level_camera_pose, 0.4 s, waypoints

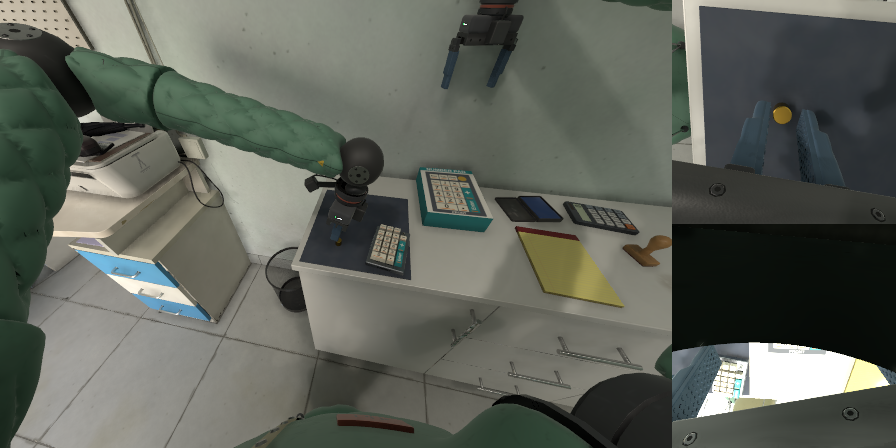R 327 140 637, 0 100 0, 99 0 11, 110. L 3 416 392, -20 98 7, 35 0 94, 23. Camera 465, 0 70 71, 100 0 0
R582535409500600500599500511110 L501604348480598507535500594023

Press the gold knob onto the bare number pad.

L501609348480598507535500594023
